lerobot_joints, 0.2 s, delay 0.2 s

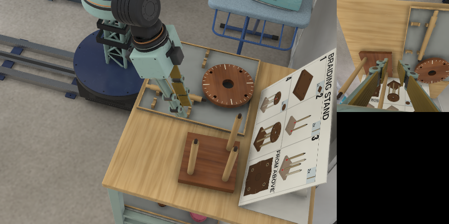R joints -30 39 112 53 23 -106, 665 485 138, 5 39 -92, -100 5 -3, 32. Torso joints 156. Camera 1318 610 1092, -54 -14 -83, -29 96 3
{"j1.pos": -29.6, "j2.pos": 39.2, "j3.pos": 111.9, "j4.pos": 53.1, "j5.pos": 23.3, "j6.pos": -106.2, "grip.pos": 18, "t1.pos": 155.6}

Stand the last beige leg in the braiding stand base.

{"j1.pos": -35.5, "j2.pos": 38.7, "j3.pos": 109.6, "j4.pos": 17.4, "j5.pos": 25.7, "j6.pos": -68.1, "grip.pos": 18, "t1.pos": 155.6}
